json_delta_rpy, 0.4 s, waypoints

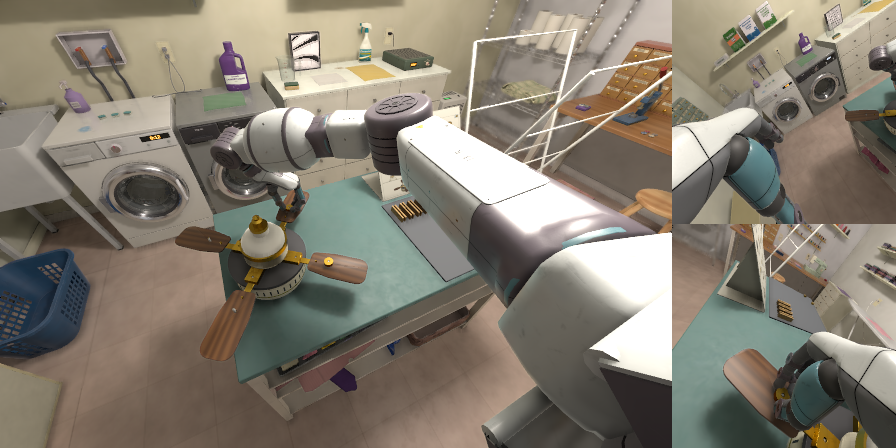R 789 -156 120, 0 0 -100, -41 -91 0, 13, tips 21 41 153, 35 75 155, 9 74 154. L 454 477 558, 0 0 -100, -100 0 0, 119, tips 21 14 152, 30 -130 154, 6 -130 154. Base. Head -25 46. Camera 150 -34 685, 63 -29 -72, -42 -91 0

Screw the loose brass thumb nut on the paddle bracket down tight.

{"right": {"position": {"x": 0.2, "y": -0.3, "z": 0.5}, "rotation": {"roll": 0.2, "pitch": 0.5, "yaw": 1.7}, "grip": 0.12, "thumb": {"thumb_x": 0.0, "thumb_y": -1.1, "thumb_z": 0.0}, "index": {"index_x": -0.2, "index_y": 1.1, "index_z": 0.0}, "middle": {"middle_x": 0.0, "middle_y": 1.1, "middle_z": 0.0}}, "left": {"position": {"x": 0.3, "y": 0.1, "z": 0.4}, "rotation": {"roll": 0.0, "pitch": 0.1, "yaw": 0.0}}, "base": {"forward": 0.2, "left": 0.1, "turn_left": 0.0}, "head": {"pan": 0.1, "tilt": 0.0}}
